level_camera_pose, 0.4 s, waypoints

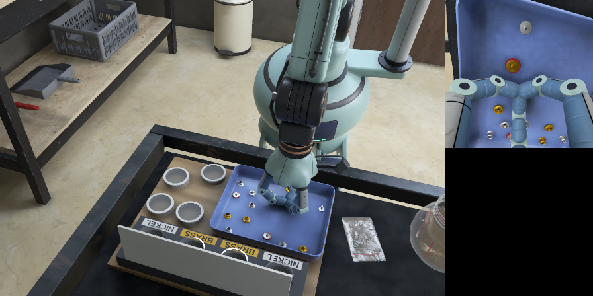R 128 655 574, 0 100 0, -58 0 -81, 0, tips 0 -8 131, 6 3 130, -6 4 131. Base. Camera 668, 0 66 75, 100 0 0
R532664394500600500442500419000t500500500i500500500m500500500 B500500500

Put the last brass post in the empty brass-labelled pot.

R532662394500600499442500419000t500507495i490495493m510494492
